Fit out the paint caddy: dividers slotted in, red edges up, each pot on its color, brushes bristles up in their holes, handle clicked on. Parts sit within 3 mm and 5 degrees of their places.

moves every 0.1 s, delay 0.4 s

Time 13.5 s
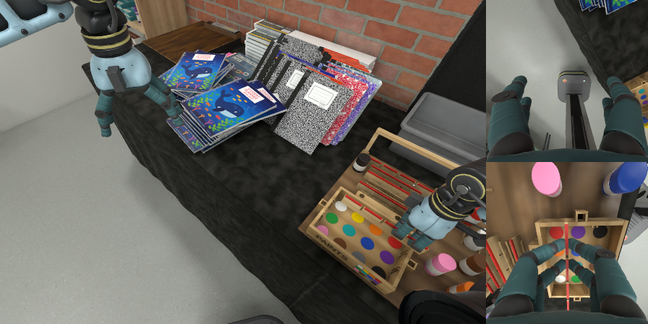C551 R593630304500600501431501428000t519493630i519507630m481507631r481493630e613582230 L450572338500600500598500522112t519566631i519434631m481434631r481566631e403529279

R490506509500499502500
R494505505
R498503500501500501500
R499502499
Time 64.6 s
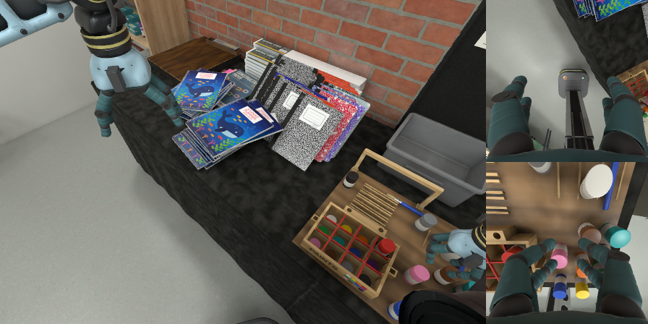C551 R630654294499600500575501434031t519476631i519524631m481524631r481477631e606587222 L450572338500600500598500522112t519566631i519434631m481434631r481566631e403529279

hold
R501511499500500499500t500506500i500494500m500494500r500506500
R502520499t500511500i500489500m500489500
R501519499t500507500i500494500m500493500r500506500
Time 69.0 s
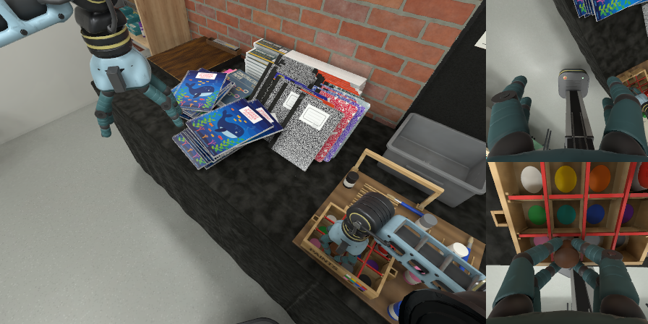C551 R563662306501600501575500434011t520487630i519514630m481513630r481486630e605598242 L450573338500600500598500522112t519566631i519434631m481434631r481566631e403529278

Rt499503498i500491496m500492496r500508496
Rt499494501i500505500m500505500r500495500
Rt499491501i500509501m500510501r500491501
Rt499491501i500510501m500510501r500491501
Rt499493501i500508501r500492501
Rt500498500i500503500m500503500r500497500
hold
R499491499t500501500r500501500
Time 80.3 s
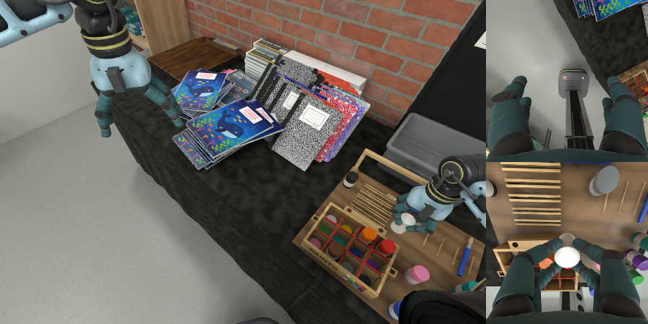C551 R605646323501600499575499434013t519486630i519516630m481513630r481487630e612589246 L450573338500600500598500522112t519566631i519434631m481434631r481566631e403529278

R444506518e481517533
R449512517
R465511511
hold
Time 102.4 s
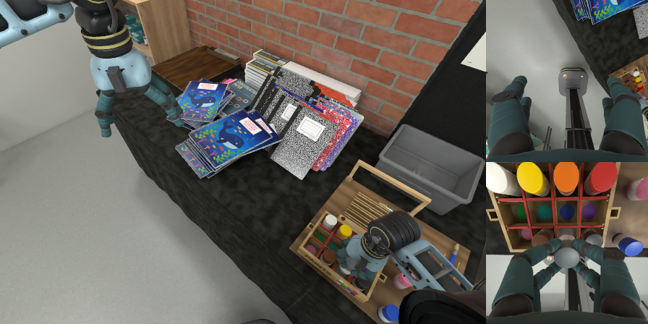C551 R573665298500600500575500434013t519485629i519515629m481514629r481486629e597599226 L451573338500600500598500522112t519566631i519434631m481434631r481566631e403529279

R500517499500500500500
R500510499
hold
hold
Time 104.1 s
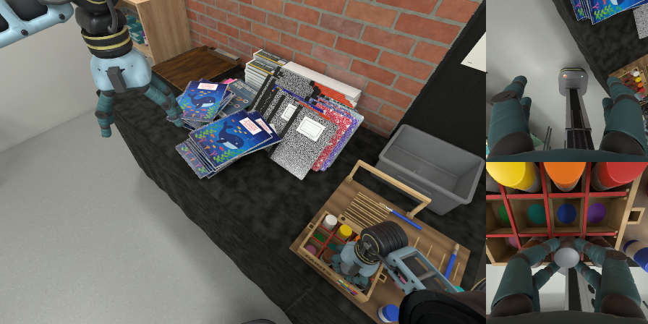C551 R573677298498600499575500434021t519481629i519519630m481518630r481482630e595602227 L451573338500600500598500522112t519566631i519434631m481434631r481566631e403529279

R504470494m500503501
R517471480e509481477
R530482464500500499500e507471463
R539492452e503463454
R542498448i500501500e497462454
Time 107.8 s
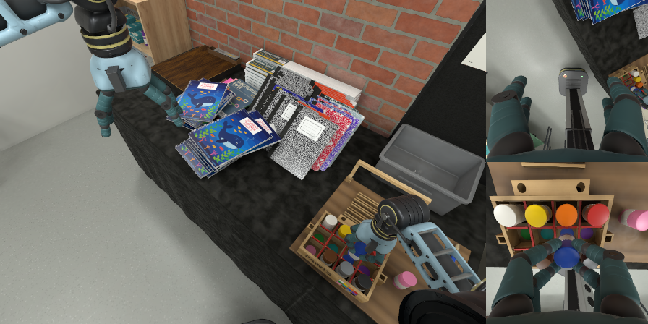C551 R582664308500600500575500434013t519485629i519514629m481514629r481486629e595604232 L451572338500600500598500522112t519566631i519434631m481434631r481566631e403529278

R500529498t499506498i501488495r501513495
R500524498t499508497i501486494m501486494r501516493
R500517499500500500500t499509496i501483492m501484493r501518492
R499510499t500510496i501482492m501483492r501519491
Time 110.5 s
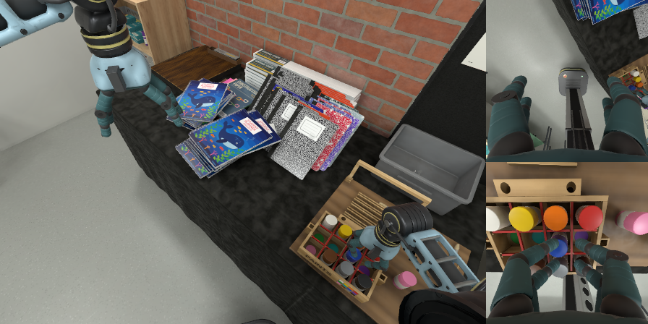C551 R589668303501600500575499434023t519480630i519520630m481520630r481480630e596600226 L451572338500600500598500522112t519566631i519434631m481434631r481566631e404529278

R551500465
R551500465e495491485
R551501466e491499489
R547509467500500500500e493502494
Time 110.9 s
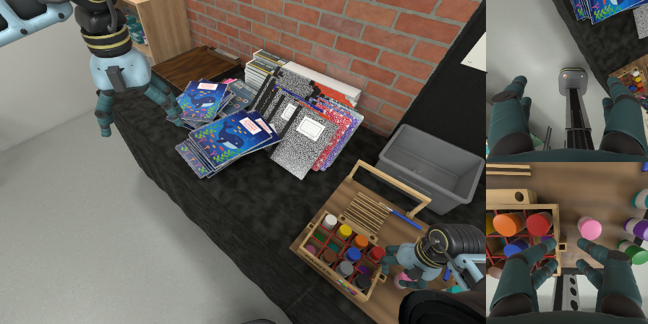C551 R608667291500600500575500434029t518477631i519523631m481523631r481477631e598593216 L450572338500600500598500522112t519566631i519434631m481434631r481566631e403529279

R542515471e498502500
R527514480e501501502
R513507490
hold
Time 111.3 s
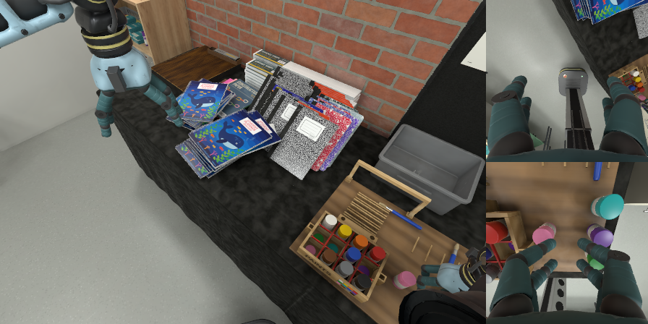C551 R626668279500600500575500434030t518477631i519523631m481523631r481477631e596591212 L450573338500600500598500522112t519566631i519434631m481434631r481566631e403529279

hold
hold
hold
hold
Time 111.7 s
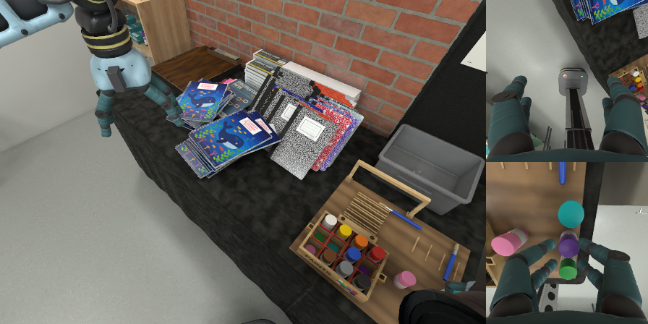C551 R635672273499600500575500434030t518477631i519523631m481523631r481477631e596591212 L450572338500600500598500522112t519566631i519434631m481434631r481566631e403529279

R500511499t500510500i500490500m500490500r500511500
R500520498t500503499i500495499m500495499r500507498
R500519498t500503500i500497500m500497500r500504500
R500511499r500503500
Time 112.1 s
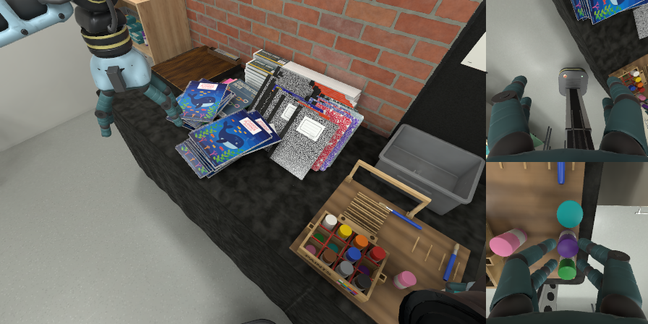C551 R636672272500600500575500434030t518477631i519523631m481523631r481477631e596591212 L450572338500600500598500522112t519566631i519434631m481434631r481566631e403529279

R500504499t500507498i500490497m500490497r500510497
R499499499t500512496i500481493m500481493r500518493
R498487500501500500500i500483493m500484493r500516493
R495473502t500509497i500485494m500486495e498494491
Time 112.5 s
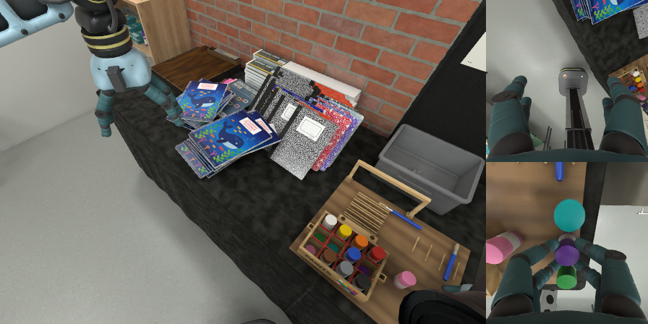C551 R636678272500600500575500434021t518482631i519518631m481518631r481483631e596593214 L450572338500600500598500522112t519566631i519434631m481434631r481566631e403529279

R483464509m500487495e490501491
R470462516t500510496i500484493m500486494r500515493e488505493
R458468524t500511496i500482492m500483493r500517492e490508498
R451476529t500513495i500480491m500481492r500520491e494508503
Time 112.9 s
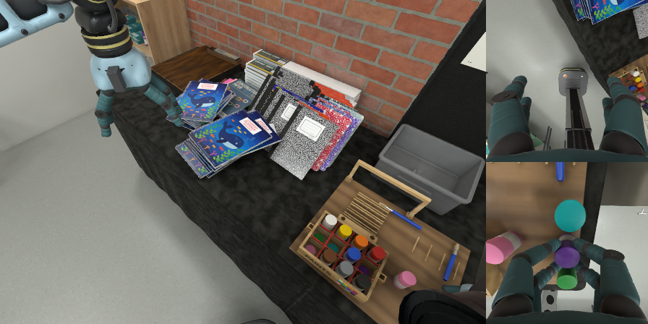C551 R635674273500600500575500434015t519484630i519516630m481514630r481486630e596591213 L450572338500600500598500522112t519566631i519434631m481434631r481566631e403529279

R447485531i500479490m500480491r500521490e496511509
R446491531
R446495532e503511517
R447498531e504512521
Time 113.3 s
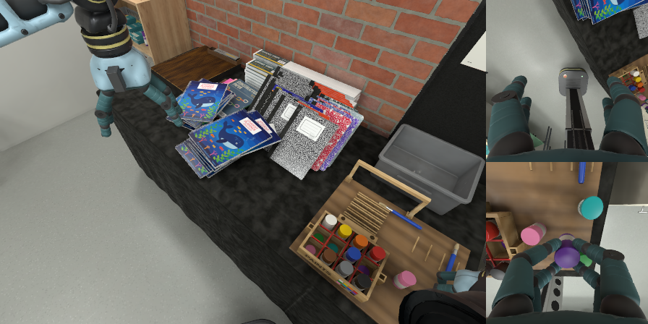C551 R623663280500600500575500434014t519485630i519515630m481514630r481487630e592593211 L450572338500600500598500522112t519566631i519434631m481434631r481566631e404529279

R449505530
R454512526
R469511518
hold
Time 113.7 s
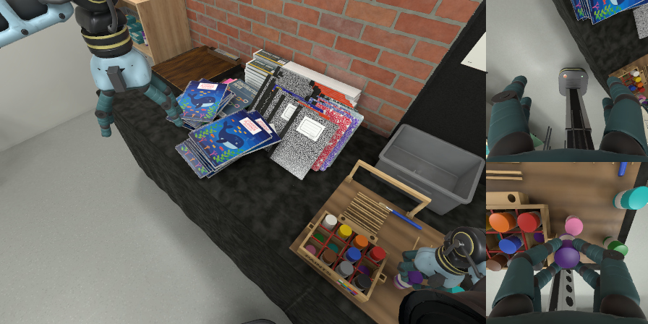C551 R604661292501600500575500434013t519486630i519515630m481514630r481487630e592598216 L450573338500600500598500522112t519566631i519434631m481434631r481566631e403529279

hold
Rt499509497i501482493m501484493r501517492
Rt499507498i501486495m501487495r501514494
R499502499m501487495r501514494
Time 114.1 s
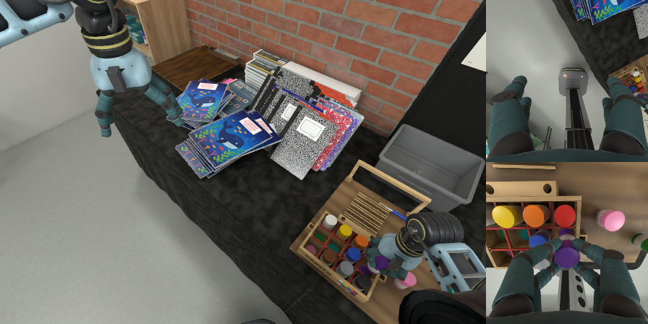C551 R592665299500600500575500434013t519486630i519515630m481514630r481487630e592602222 L451573338500600500598500522112t519566631i519434631m481434631r481566631e403529278

R499514499i501486494m501487495r501514494
R499526499i501485494m501487494r501514494
R499530498t499508496i501484493m501486493r501515493
R500525498t499510496i501482492m501483492r501518492
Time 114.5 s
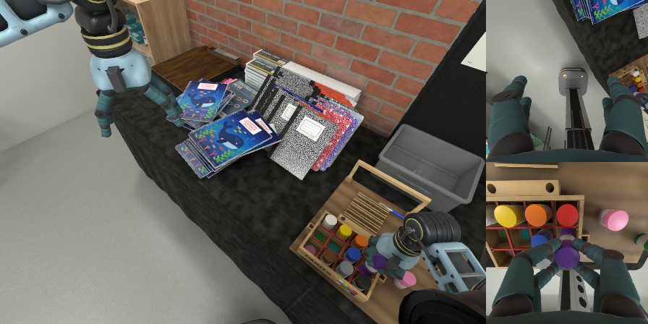C551 R591665299500600500575500434014t519485630i519515630m481514630r481486630e592602223 L450572338500600500598500522112t519566631i519434631m481434631r481566631e403529279

R500517498500500500500t499511495i501480490m501481491r501520490
R499510499t499512495i501479490m501480491r501521490
Ri501479490m501480491r501521490
R500501499t499507498i501486494m501487495r501514494
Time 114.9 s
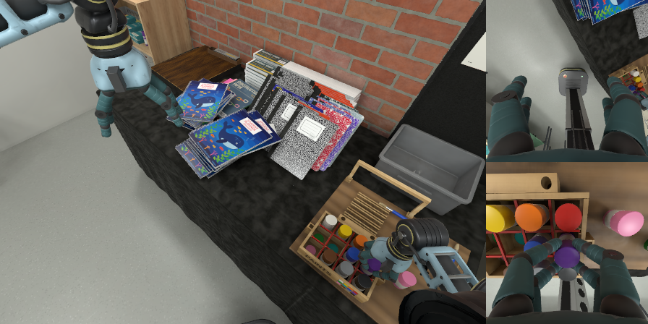C551 R591674299500600500575500434014t519485630i519515630m481514630r481487630e591603224 L451573338500600500598500522112t519566631i519434631m481434631r481566631e403529279

Ri501486494m501488495r501514494
Ri501486494m501487495r501514494
Rt499508497i501486494m501487495r501514494
Rt499506498i501490496m501490496r501511496
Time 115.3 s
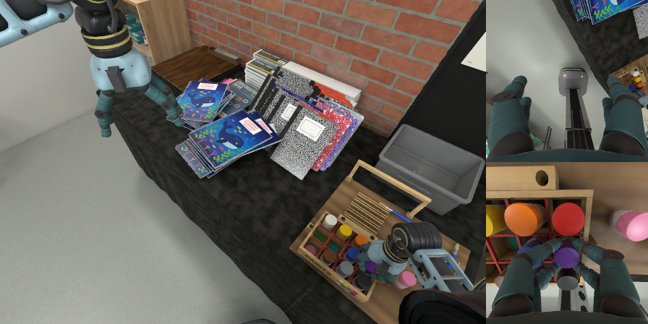C551 R591677299500600500575500434014t519485630i519515630m481514630r481486630e591604225 L451573338500600500598500522112t519566631i519434631m481434631r481566631e403529279

Rt500502500i500496499m500497499r500504499
Rt500499500i500501500m500501500r500499500
Rt500497500i500503500m500503500r500497500
Rt500495500i500505500m500505500r500495500
Rt499493500i500507500m500508500r500492500
Rt499493501i500507501m500508501r500492501
Rt500497501i500504501m500504501r500495501
R499497499r500498500e497502500
R500486499t500501500e499500498
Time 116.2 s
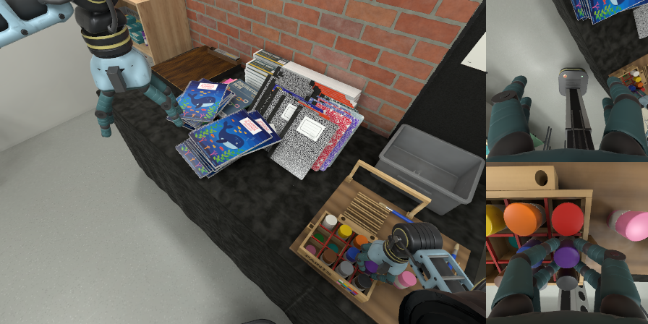C551 R592677299500600500575500434023t519480630i519519630m481518630r481482631e591604224 L451573338500600500598500522112t519566631i519434631m481434631r481566631e403529279

R502474497e502496495
R513473485
R525479472
R535489461
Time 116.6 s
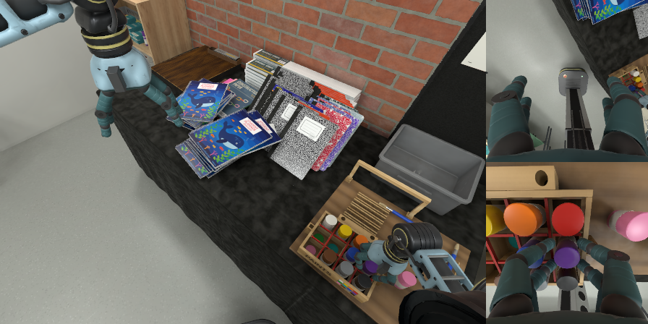C551 R591677299500600500575500434031t519476631i519523631m481523631r481476631e590604224 L451573338500600500598500522112t519566631i519434631m481434631r481566631e403529279

R539495457e499477469
R540498456e496479471
R539499457e493481474
R540500456e484491478
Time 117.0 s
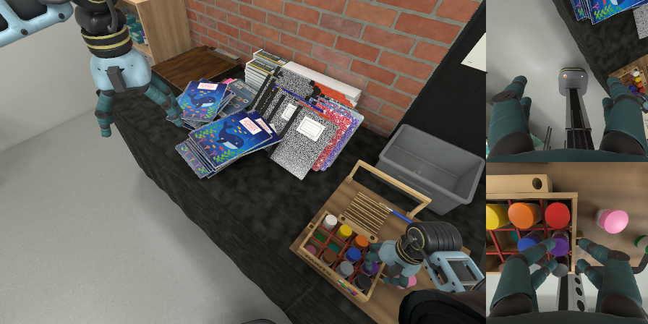C551 R597668293500600500575500434031t519476631i519524631m481523631r481476631e592598216 L451573338500600500598500522112t519566631i519434631m481434631r481566631e403529278

R539501456e476501483
R537508458e479504489
R532515463
R521514475
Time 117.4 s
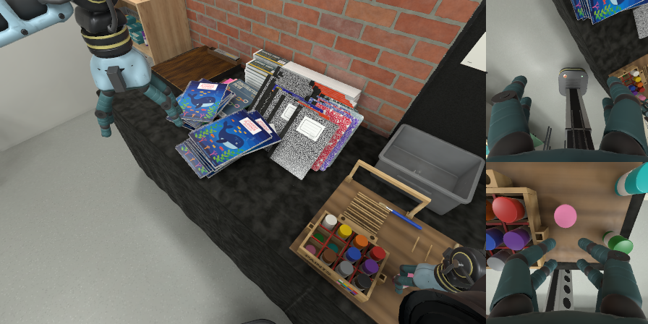C551 R611668278499600500575501434031t519477631i519524631m481523631r481476631e589592206 L450573338500600500598500522112t519566631i519434631m481434631r481566631e403529279

R510507487
hold
hold
hold
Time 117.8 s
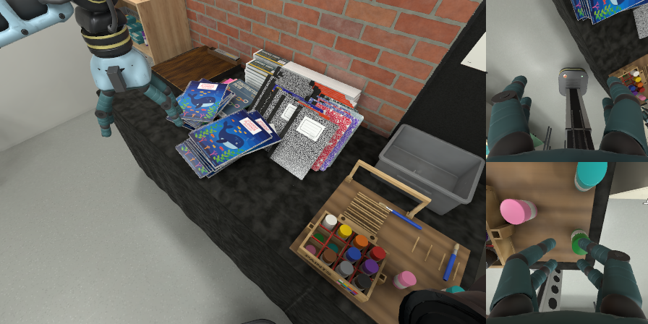C551 R624671264499600500575501434031t519477631i519524631m481523631r481476631e584592204 L450573338500600500598500522112t519566631i519434631m481434631r481566631e403529279

R501505499500500499500
R502510498
R502514498
R501515499
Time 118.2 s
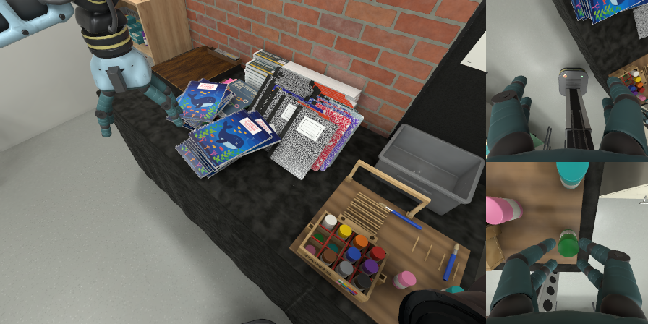C551 R626672262500600500575500434031t519477631i519524631m481523631r481476631e584592203 L450573338500600500598500522112t519566631i519434631m481434631r481566631e403529279

R500510499
hold
hold
hold
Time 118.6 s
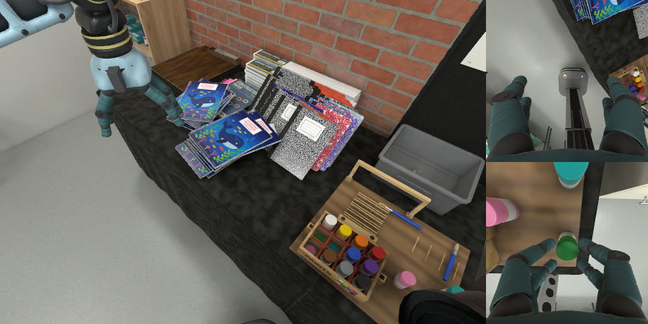C551 R626676262500600500575500434031t519477631i519524631m481523631r481476631e584593205 L450573338500600500598500522112t519566631i519434631m481434631r481566631e403529279

R500500499t500506500i500494500m500494500r500505500
R500501499t500503500i500497500m500498500r500502500
R500502500t500507498i500489497m500490497r500510497
Rt500505500i500495500m500495500r500504500
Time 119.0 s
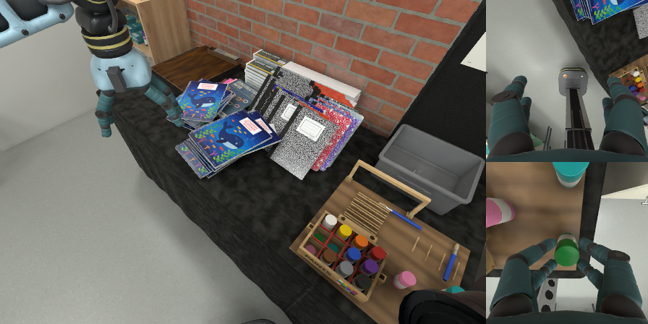C551 R626678262500600500575500434031t519477631i519524631m481523631r481476631e584594205 L450573338500600500598500522112t519566631i519434631m481434631r481566631e403529279

R499501499i500496500
R499498499t500501500i500498500m500498500r500501500
R498486500t500506497i500488495m500488495r500511496
R495472503t500512494i500480491m500481491r500519492e492499494
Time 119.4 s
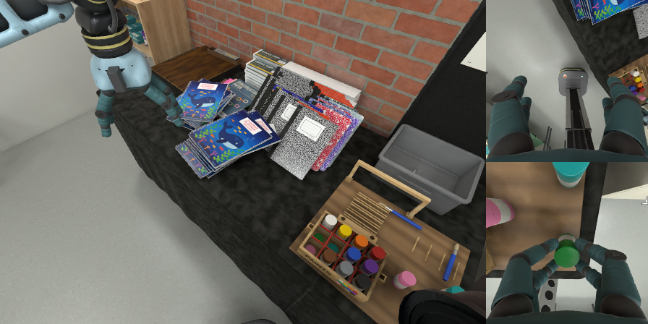C551 R626678262500600500575500434018t519483630i519517630m481517630r481482630e584594205 L450573338500600500598500522112t519566631i519434631m481434631r481566631e403529279

R485461513t500509496i500486494m500486494r500514495e487504496
R474459524t500509496i500485493m500485493r500515494e489507500
R463465535t500510496i500483492m500483492r500517493e496509506
R457473541t499512495i500481491m500480491r500519491e501512512
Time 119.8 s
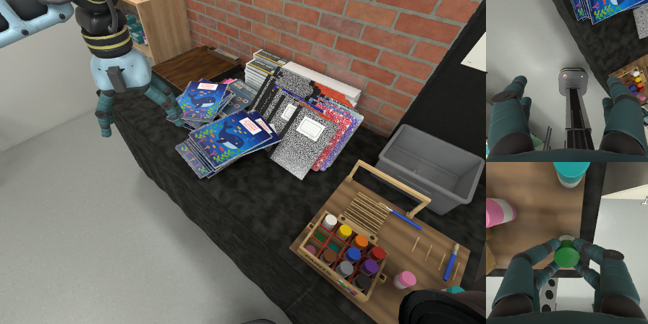C551 R626674263500600500575500434014t519485630i519514630m481515630r481484630e583593204 L450573338500600500598500522112t519566631i519434631m481434631r481566631e403529279

R454482545i500481491e505515518
R453487545m500481491e510515523
R452491545
R452493546e515515532
